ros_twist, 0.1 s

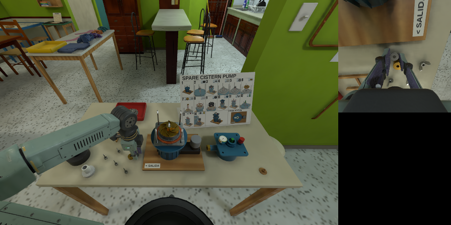R 561 158 24, 0 0 -100, -100 9 0, 22. Base. Head 0 43. Camera 239 0 594, 73 0 -68, 0 -100 0

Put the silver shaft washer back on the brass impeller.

twist: {linear: {x: -0.002, y: 0.000, z: 0.234}, angular: {x: 0.00, y: 0.00, z: 0.00}}
gripper: {position: 0.021}
cmd_vel: {linear: {x: 0.000, y: 0.000}, angular: {z: 0.00}}
head: {pan: 0.00, tilt: 0.00}
